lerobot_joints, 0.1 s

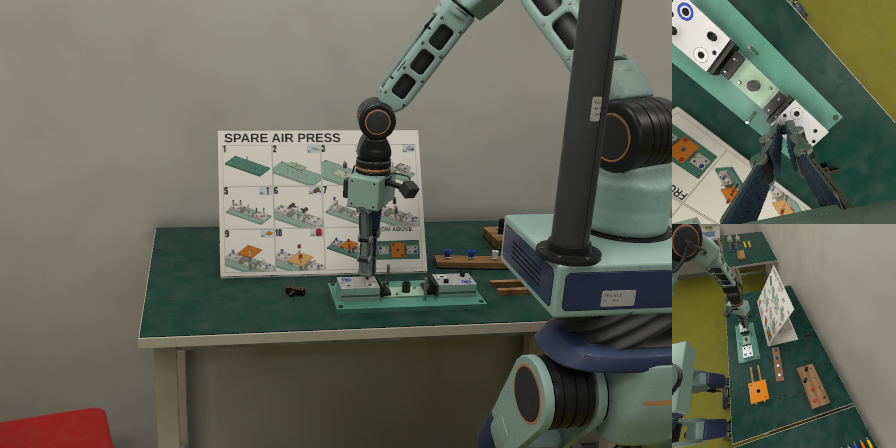R joints -22 45 33 113 -43 34 -154, 324 338 65, 0 1 -100, -85 52 0, 8. Torso joints 358. Base. Camera -1107 630 649, 93 -15 -33, -15 -99 3
{"j1.pos": -21.6, "j2.pos": 44.6, "j3.pos": 33.4, "j4.pos": 113.5, "j5.pos": -43.0, "j6.pos": 34.1, "j7.pos": -154.3, "grip.pos": 6, "t1.pos": 357.6, "forward.pos": 0.0, "left.pos": 0.0, "turn_left.pos": 0.0}

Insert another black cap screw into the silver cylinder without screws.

{"j1.pos": -22.0, "j2.pos": 45.2, "j3.pos": 32.9, "j4.pos": 113.4, "j5.pos": -43.5, "j6.pos": 33.6, "j7.pos": -153.9, "grip.pos": 0, "t1.pos": 357.6, "forward.pos": 0.0, "left.pos": -0.1, "turn_left.pos": 0.0}
